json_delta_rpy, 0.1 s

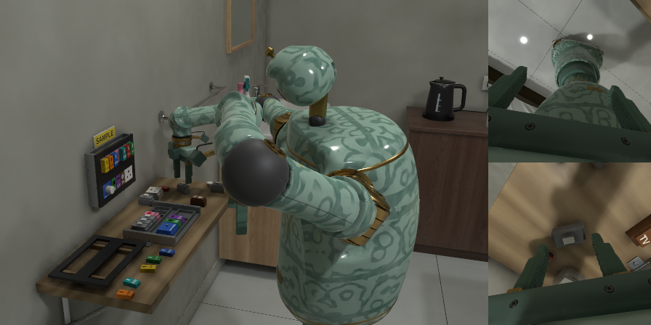R 368 -602 908, 1 0 -100, -54 84 0, 58. L 278 122 1112, 0 0 -100, 0 -100 0, 110. Base. Camera 409 1041 1567, -14 -93 -35, -99 15 2

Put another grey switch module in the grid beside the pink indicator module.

{"right": {"position": {"x": -0.3, "y": -1.0, "z": -5.0}}}
